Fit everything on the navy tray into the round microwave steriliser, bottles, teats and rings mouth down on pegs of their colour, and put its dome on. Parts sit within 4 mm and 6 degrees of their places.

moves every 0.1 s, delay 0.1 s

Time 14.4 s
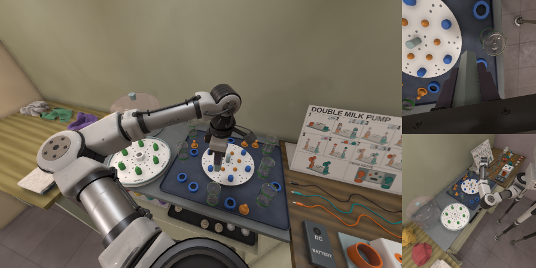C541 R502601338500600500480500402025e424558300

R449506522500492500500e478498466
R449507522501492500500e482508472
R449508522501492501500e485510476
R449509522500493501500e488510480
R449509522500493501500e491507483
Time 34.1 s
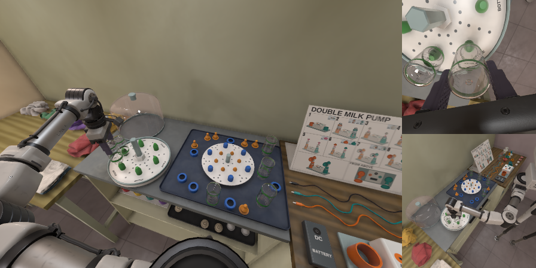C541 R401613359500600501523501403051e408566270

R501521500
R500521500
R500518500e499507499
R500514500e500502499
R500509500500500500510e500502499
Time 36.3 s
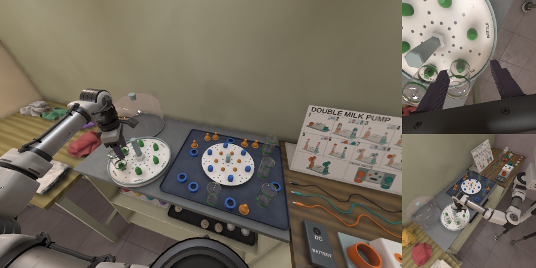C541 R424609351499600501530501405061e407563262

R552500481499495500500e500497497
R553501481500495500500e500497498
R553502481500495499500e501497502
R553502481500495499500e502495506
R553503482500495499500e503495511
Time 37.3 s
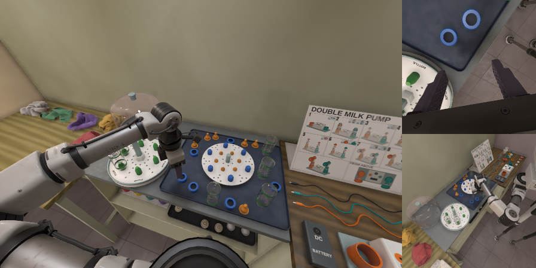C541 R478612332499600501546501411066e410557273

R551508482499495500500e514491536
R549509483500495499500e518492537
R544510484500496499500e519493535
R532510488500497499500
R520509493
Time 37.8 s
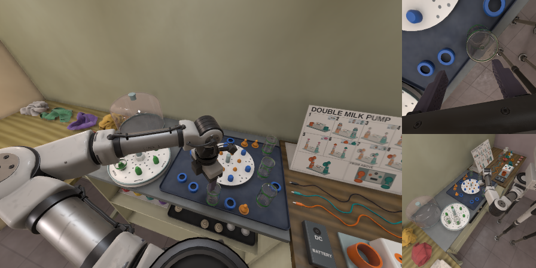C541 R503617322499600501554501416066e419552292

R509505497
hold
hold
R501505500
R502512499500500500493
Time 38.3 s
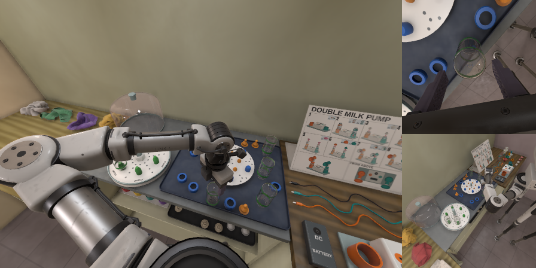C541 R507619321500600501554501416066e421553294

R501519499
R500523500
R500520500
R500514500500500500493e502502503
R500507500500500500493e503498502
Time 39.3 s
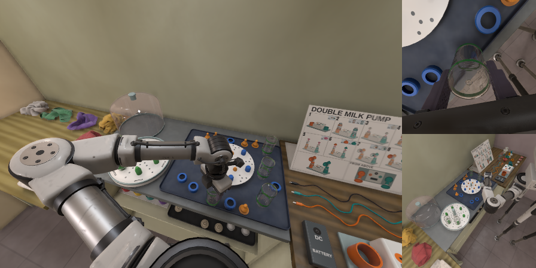C541 R508630321500600501555500416051e421557297

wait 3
R499492500
R498484501
R490476508500497500500
R481472516500494500500
R471474523500491500500
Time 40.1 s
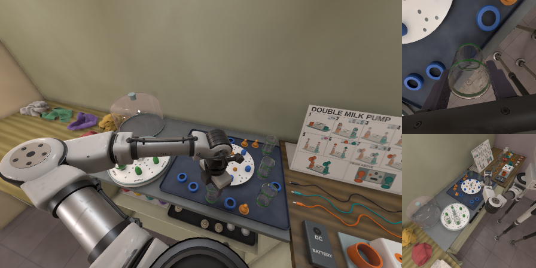C541 R504622323500600501557501418051e419554292

R464480529500489500500e490493476
R461485532500487500500
R460488532500487501500
R460491533500487501500
R459493533500487500500e497498491
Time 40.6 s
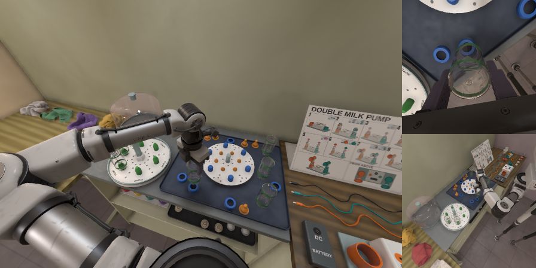C541 R485612339500600500574500432051e414553281

R459494533500487500500
R459494533501487501500
R460495533501488501500
R460496533500487500500e502500505
R460497533500487500500e503499507
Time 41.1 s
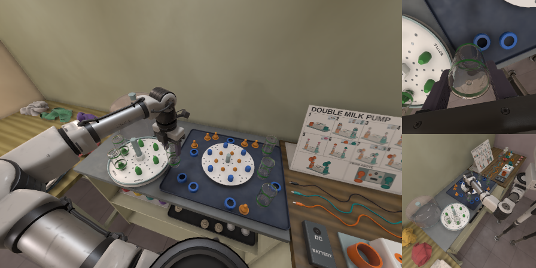C541 R462609357500600500588500452051e414553281

R459497533501487501500e504500510
R459498533501487501500e505502513
R460499533500487500500e507503516
R459500533500487500500e509503520
R459500534501487501500
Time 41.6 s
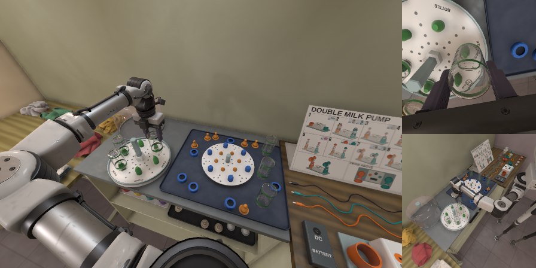C541 R440608375501600500597499476051e417554289

R460501534501487501500
R461502534501488501500
R462504532500488501500
R466505529500489501500
R476506521501492501500
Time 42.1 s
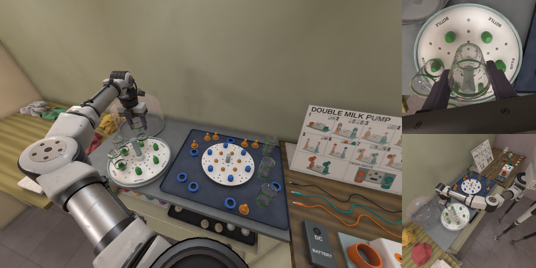C541 R418609392501600500600499499051e426559305

R486507513501495501500
R494505506
hold
R500500501
hold
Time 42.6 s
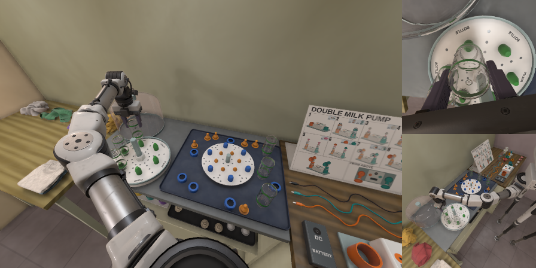C541 R412611397500600501600500505051e429561308

hold
R500506501
R500512501e500502501
R500518501
R500520501
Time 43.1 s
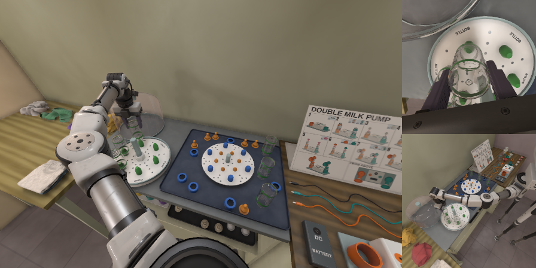C541 R412614398500600501600500505051e429562309

R500521500
R500518500
R500514500
R500509500500500500510
R500504500
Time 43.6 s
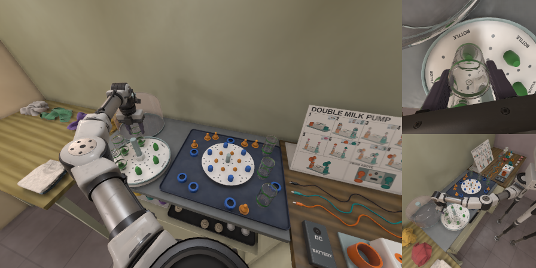C541 R412624398500600501600500505051e428567309

hold
R500501500
hold
hold
hold
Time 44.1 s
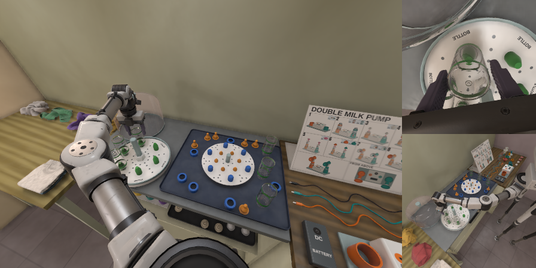C541 R412625398500600501600500505061e428567309

hold
R500491500
R501482499
R507471496
R515466492e495478490
R529474485e489478481
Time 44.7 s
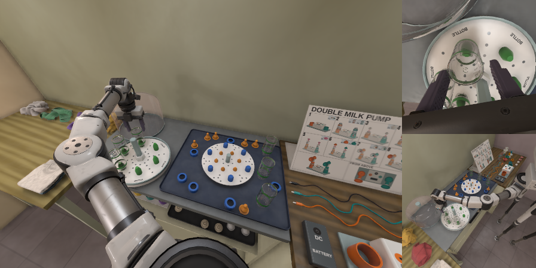C541 R417612396500600501600500505061e427561306

R542486477e484484475
R548494473e484490475
R550496473e488491479
R550498473e492492485
R550499474499500499506e494493487
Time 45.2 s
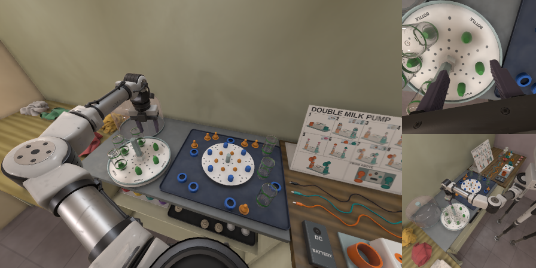C541 R440609383499600501600501505061e420554294

R551499474e497493492
R551500473e498495494
R550501473e500494496
R550501474e502493499
R550501474e504493503
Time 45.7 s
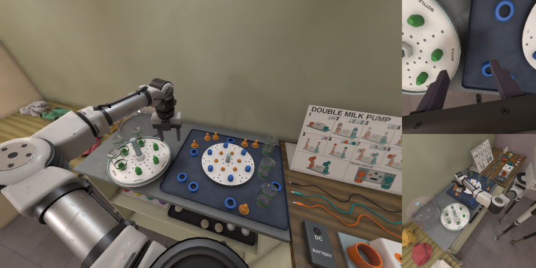C541 R467609368500600500600500505061e420550291

R551501474e505494506
R550502474e507494509
R550502474e510494512
R550502473e512493514
R550503473500500500500e515494518
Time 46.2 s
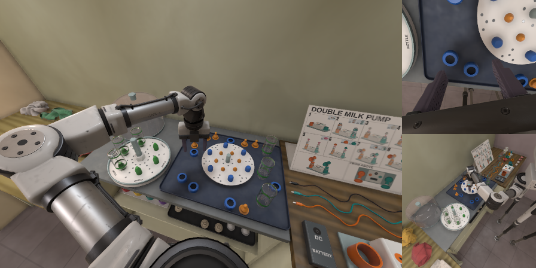C541 R495610354500600500600500505067e425546297

R550503474e516502523
R550503474e517511527
R549504474
R549504474
R549504474
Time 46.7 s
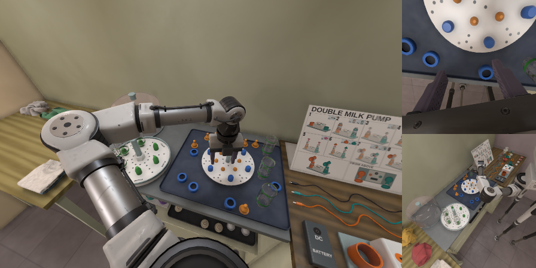C541 R522612339499600501600501505067e436547311

R550505473e536493527
R550506474e540496528
R549506474e541512531
R546507475e542515528
R542508477e542508522
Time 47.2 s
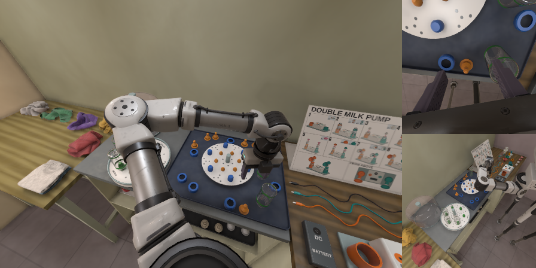C541 R548615325500600500600500505067e458549327

R532508483e533501514
R520508489
R509505495
hold
hold
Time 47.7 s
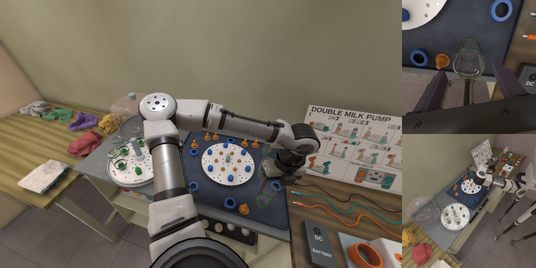C541 R558618320500600500600500505067e469550331

R501505500
R502511500500500500493
R501519500
R500523500
R500520500
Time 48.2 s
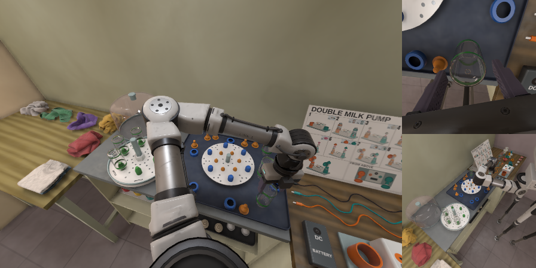C541 R559626320500600500600500506061e470554333

R500514500500500499493
R500507500
R500501500500500500493
hold
hold
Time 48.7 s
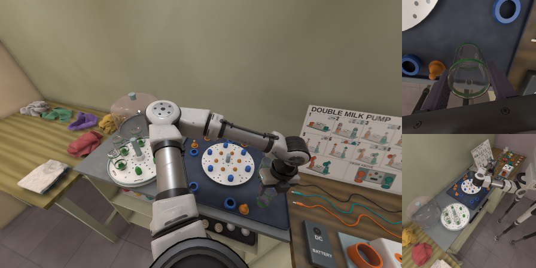C541 R559629320500600500600500505052e470556333

R500500500
R500500500500500500493
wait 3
R500492500e499492498
R497483501
R486473504
R474467506
R462469509
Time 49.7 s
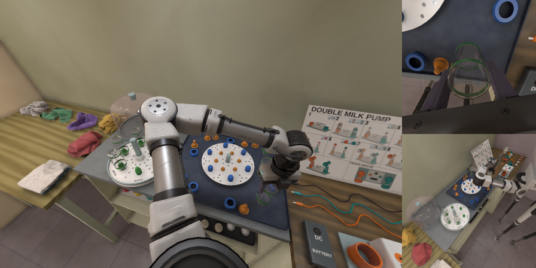C541 R555621321500600500600500505052e463551329

R454475511e452492474
R450481512e450496470
R449485513e452501468
R448489513e454504465
R447491513e457506463
